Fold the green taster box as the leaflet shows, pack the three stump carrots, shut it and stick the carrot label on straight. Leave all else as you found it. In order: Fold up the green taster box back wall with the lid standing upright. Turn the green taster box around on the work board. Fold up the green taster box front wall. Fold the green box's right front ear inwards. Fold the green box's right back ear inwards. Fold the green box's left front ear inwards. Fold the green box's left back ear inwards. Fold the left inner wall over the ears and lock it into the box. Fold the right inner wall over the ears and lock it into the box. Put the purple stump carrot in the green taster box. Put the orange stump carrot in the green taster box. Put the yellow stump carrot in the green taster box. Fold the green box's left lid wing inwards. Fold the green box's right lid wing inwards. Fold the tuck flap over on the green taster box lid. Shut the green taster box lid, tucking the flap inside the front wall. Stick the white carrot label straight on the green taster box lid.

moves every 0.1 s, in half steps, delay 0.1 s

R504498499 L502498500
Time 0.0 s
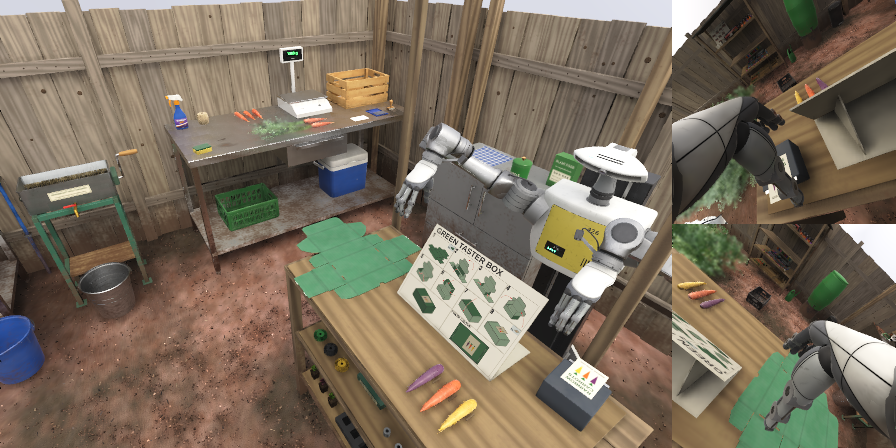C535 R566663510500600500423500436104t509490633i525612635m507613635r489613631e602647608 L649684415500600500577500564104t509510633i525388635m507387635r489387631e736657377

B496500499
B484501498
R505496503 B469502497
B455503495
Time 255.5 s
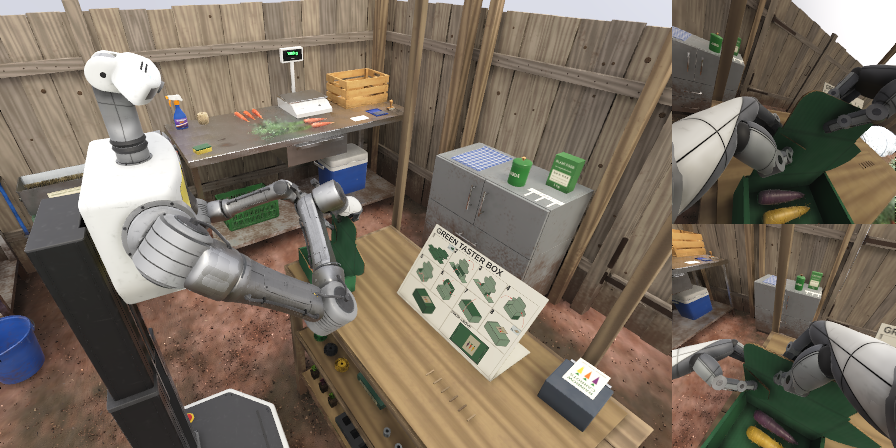C535 R505680518478591536585500553000t517543634i524557635m509555635r488552632e495666402 L498696528538547420410500457003t518454629i524436633m506435632r488431631e372686531

Rt501538479 L504504487t500482493i498513496m500505499r500503500
Rt501538479m497493497 Lt500481492i498514495
Rt501537479m499490495 Lt500480491m500506498
Rt501537479r501493496 Lt500479490i499515494
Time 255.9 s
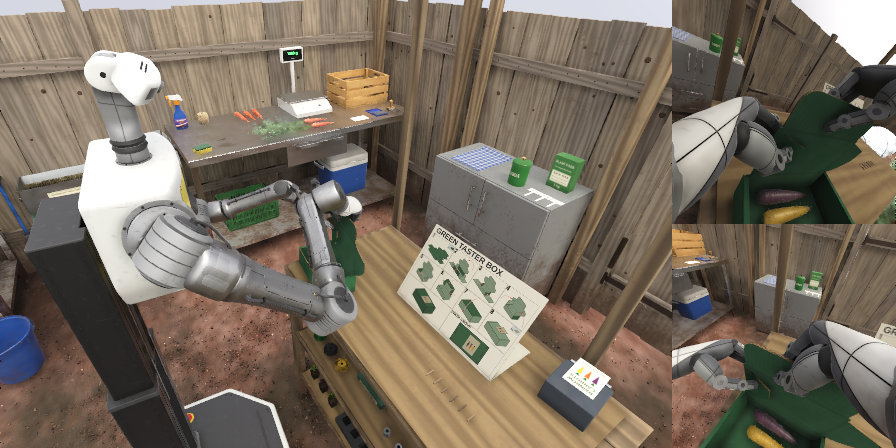C535 R505680517478591536585500553000t517543633i524557635m507555635r488552632e495666401 L498696528538547420410501457001t518453630i524436633m507435633r488434631e372686531

Rt500537479 L503506485t500478490i498516494
Rt500538479 L503508485t500477489i498516493m499507497
Rt500538480i496477488m499491496 L503510485t500477489i498517493r500501500
Rt500538480 L506512487t502474486r500506498
Rt500538480 Lt503474486
Rt500538479 Lt503474485r500506498
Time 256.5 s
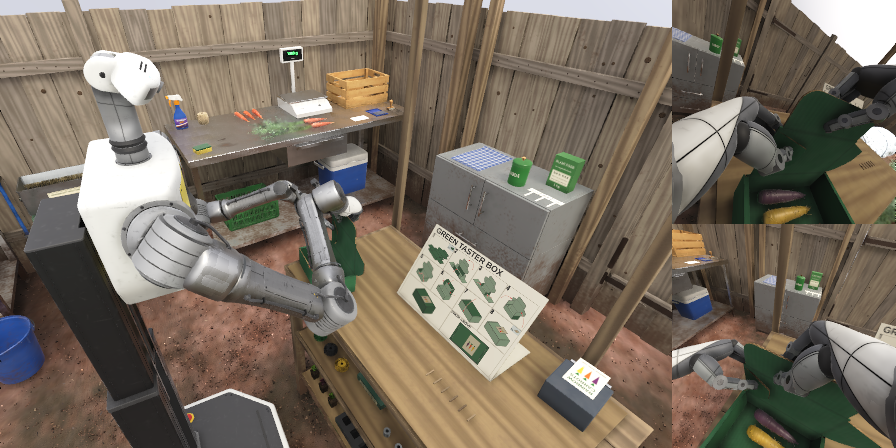C535 R505680517478591536585500553000t517543634i525557635m508555635r489553631e495666401 L498696528538546420410501457001t518453630i525436633m506435633r488435631e372686530

Rt500538479 Lt502474486
Rt500538479 Lt502474486
Rt500538479 L503510485t502474486
R494500501t500538479e505494503 Lt502474486
R494498501t500530486i496482492m499493497r500495497 Lt502474486
R494498501500498502500t499511497i499494498m499498499r500498499 Lt502474486
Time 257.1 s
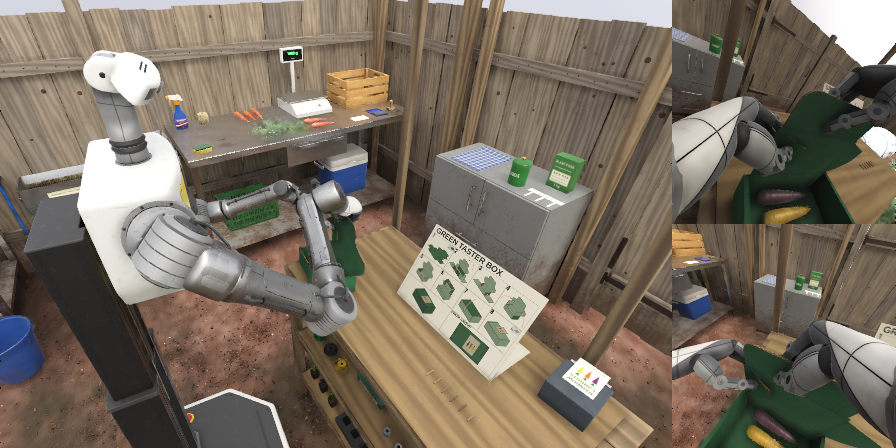C535 R505680517478591536585500553000t517543634i525557635m508555635r489553631e496666401 L498697528538546420410501457001t518453630i525436633m506435633r488436631e372686530

Rt500499500i499500500m500501500r500501500 Lt502474486
R494498501i499501500 Lt502474486
Rt500500499i500501500m500501500r500501500 Lt502474486
Rt500500499i500501499m500501499r500501500 Lt502474486
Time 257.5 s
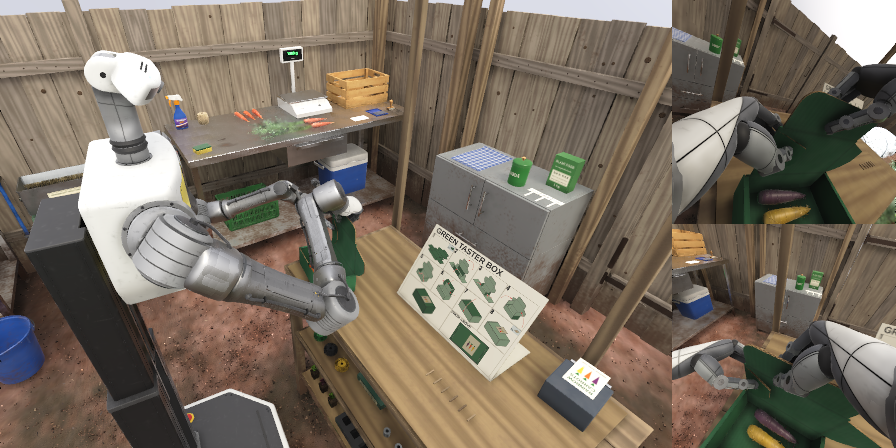C535 R505680518477591536585500553001t517540634i525558635m508557635r489554631e496665401 L498697528538546420410501457001t518453630i525436633m506435633r488436631e372686530

Rt500498499i500503499m500503499r500503500 Lt502474486
Rt499494500i500507500m500509500r500509500 Lt502474486
Rt498491501i500512500m500514500r500514500 Lt502474486
Rt498489501i500515500m499514501r500515500 Lt502474486
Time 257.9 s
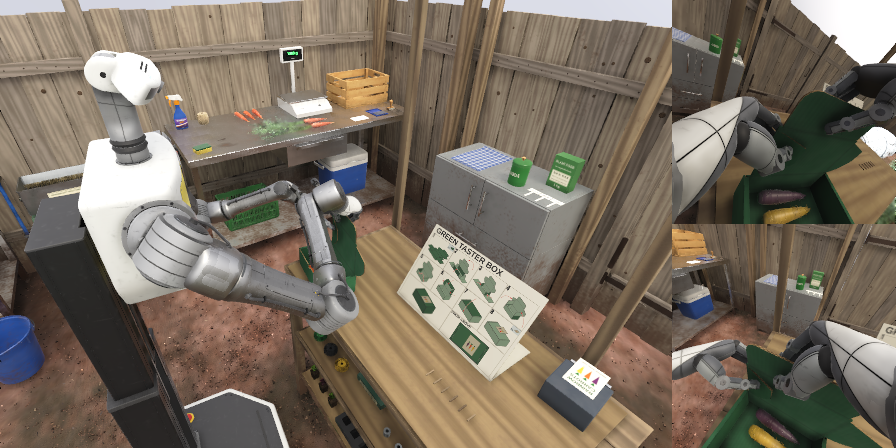C535 R504680518477590536585500553006t517539633i525562635m508560635r489558631e496665402 L498697528538546420410501457001t518453629i525436634m506435633r488436631e372686530

Rt498489500i499513499m499512500 Lt502475486r500504499
Rt498489500i499510500m499509500r499511500 Lt502475486
Rt498489500i500508501m500509500r499512500 Lt502475486
Rt499493500i500505501m500506500 Lt502475486r501503499
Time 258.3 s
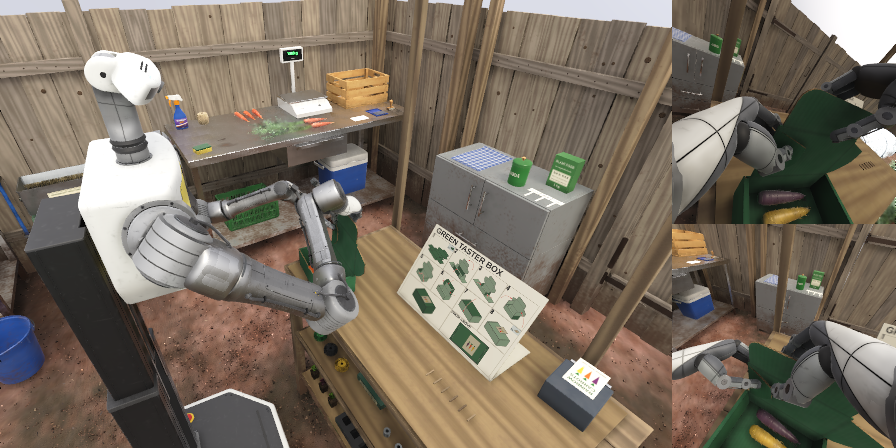C535 R504680518477590536585500553035t514526634i525578634m507577635r489573631e496665402 L498697528538546420410501457001t519452629i525435634m506435633r488436631e372686530

Lt502475487
Lt502475487i497518492
Lt502475487
Lt502475487
Lt502475487
Lt502475487
R502498489 Lt502476487i497519492
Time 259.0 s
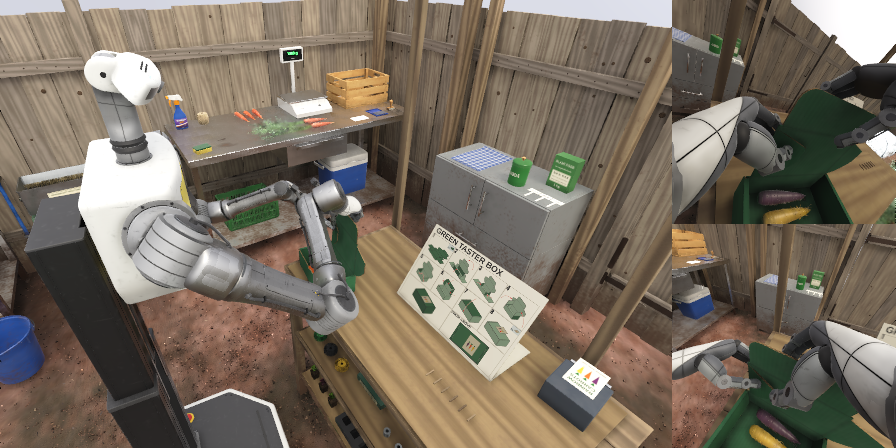C535 R504680518477590536585500553048t513519634i525583636m507582635r488583631e496665402 L498697528538546420410501457001t519452629i525435634m506435633r489436631e372686530

R518492456498506502500 Lt502476487
R536488420498510502500 Lt502476487
R544490400498510502500 Lt502476487
R546496396498506502500e516502414 Lt502476487
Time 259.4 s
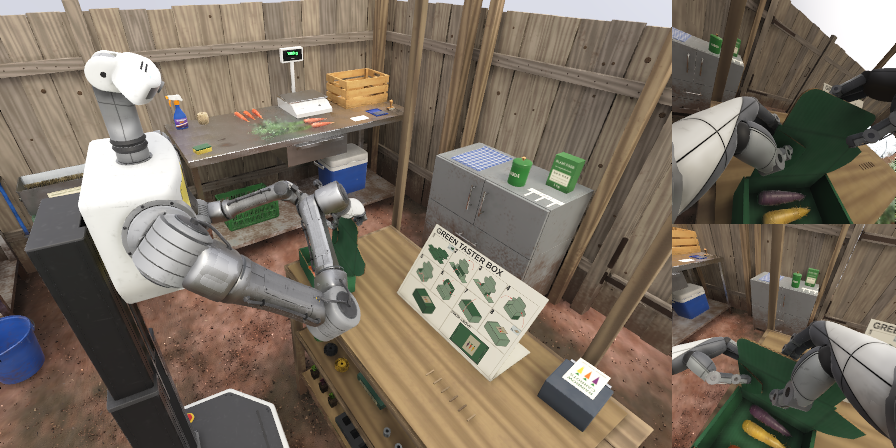C535 R508679510477590536586502550048t513519634i525583636m507582635r488583631e497666395 L498696528538546420410501457001t519452629i523435634m506435633r489436631e372686530

R544500396e515498408 Lt502476487
R544506398500500502500e510498402 Lt502476487
R545510404505500505500e500500400 Lt502476487
R547514412512498508500 Lt502476487
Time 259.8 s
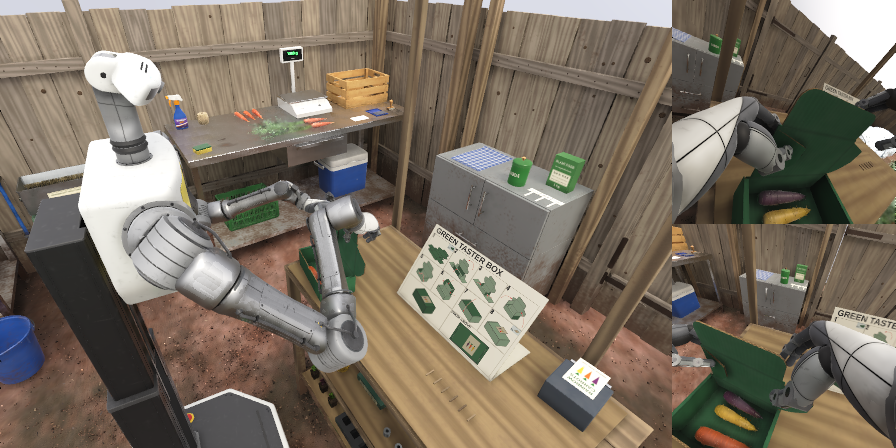C535 R517679489477590537588503548048t513519634i525583636m507582635r488583631e500667375 L498696527538546420410501457001t519452629i523435634m506435633r489436631e372686530

R541520435521496512500 Lt502476487
R535526461529496515500 Lt502476487r499504498
R534528473532496516500 Lt502476487
R532528476534496518500 Lt502476487
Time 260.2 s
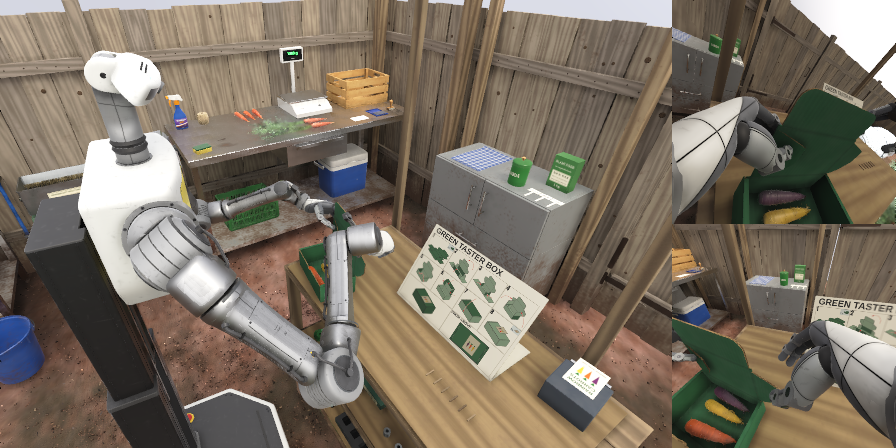C535 R525683476469582548586503550048t513519634i525583635m507582635r488583631e495669357 L498696527538546420410501457001t519452629i523435634m506435633r489436631e372686530

R532528476534496518500 Lt501476487r500506498
R532530476534496518500 Lt501476487m500508497
R532530476532496518500 Lt501476487
R534532484532498516500 Lt501476487r501505498
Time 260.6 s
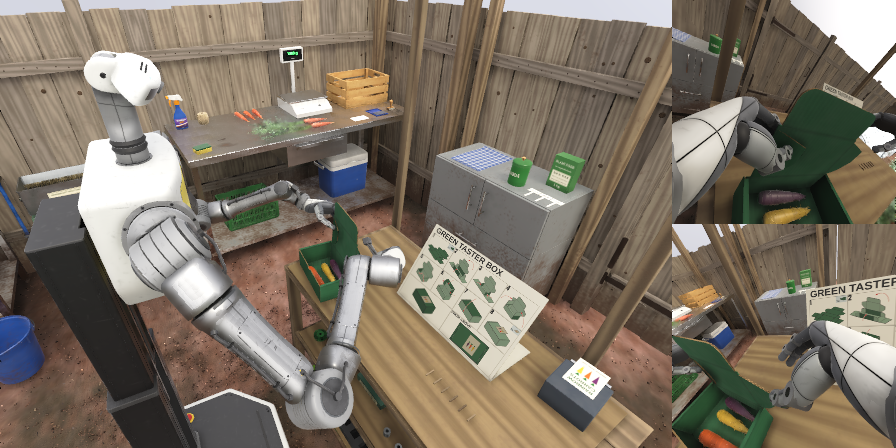C535 R531688472457563565584502554048t513519634i525583635m507582635r488583631e490671348 L498696527538546420410501457001t519452629i523435634m506435633r488436631e372686530

R532544518523500512500 Lt501476488
R527552548514500508500 Lt501476488
R514536544 Lt501476487
Lt501476487
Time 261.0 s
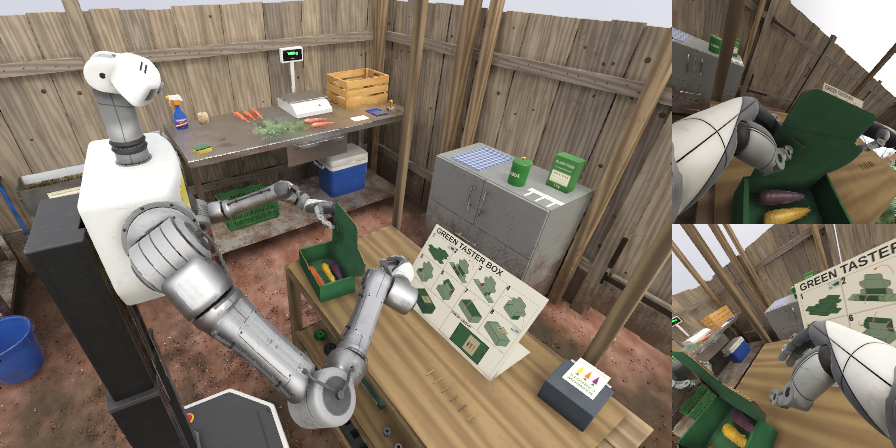C535 R538696476451547574583500555048t513519634i525583635m507582635r488583631e492670351 L498696527538546420410501457001t519452629i523435634m506435633r489436631e372686530

Lt501476487
Lt501476487
Lt501476487
Lt501476487r500506498
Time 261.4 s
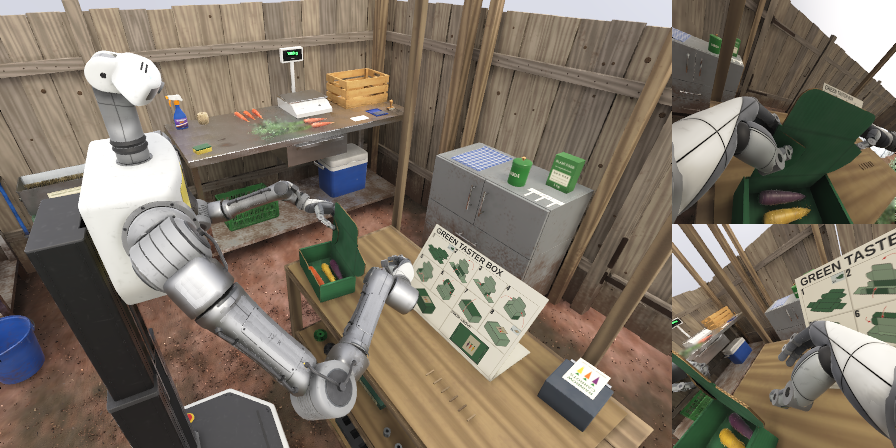C535 R538698478451547574583500555048t513519634i525583635m507582635r488583631e492671353 L498696527538546420410501457001t519452629i523435634m506435633r489436631e372686530

Re494510509 Lt501476487
Re474530523 Lt501476487
Re456546537 Lt501476487r500505498
Re450550546 Lt501476487
